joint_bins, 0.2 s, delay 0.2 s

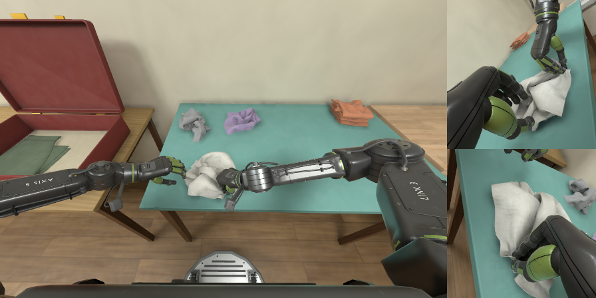R joints 78 33 -108 121 35 -51 60, 374 -7 816, 1 0 -100, 66 75 1, 0, tips 14 34 125, 20 48 125, 4 49 126, -12 47 121, -28 49 109. L joints 83 76 -114 120 -23 15 88, 388 170 884, 19 -42 -89, -38 80 -46, 29, tips 15 -25 125, 21 -69 125, 4 -69 125, -13 -70 122, -28 -71 109. Torso joints 400. Base. Head 0 48. Camera 100 2 1368, 67 0 -74, 0 -100 0

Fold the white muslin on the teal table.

128 127 128 128 129 128 128 0 128 128 128 128 128 128 128 128 128 128 128 128 128 128 128 128 128 128 128 128 128 128 77 128 128 128 128 128 128 128 128 128 128 128 128 128 128 128 128 128 128 128 128 128
